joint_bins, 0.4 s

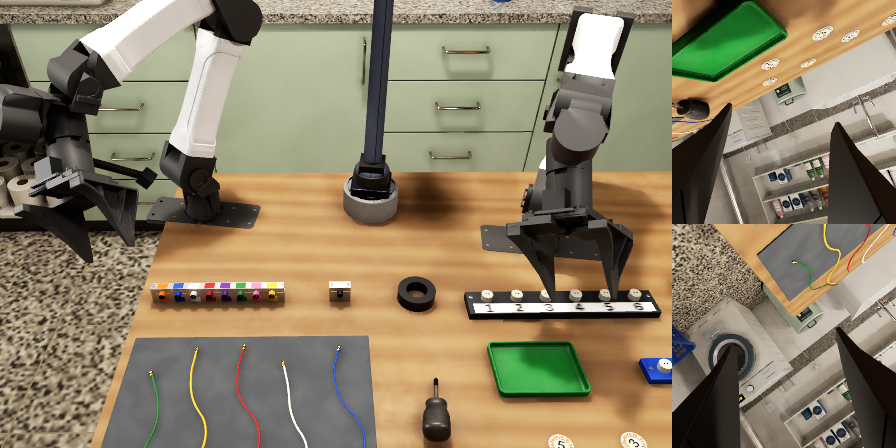R joints -39 -27 137 40 43 -16, 298 -345 115, 72 35 -60, -4 88 47, 75. L joints 15 -54 152 30 103 -29, 288 299 110, 80 1 -60, 36 79 50, 75. Camera 861 50 654, -77 -10 -63, -13 99 0

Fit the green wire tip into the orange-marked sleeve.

143 133 126 124 139 131 97 128 128 128 128 128 128 255
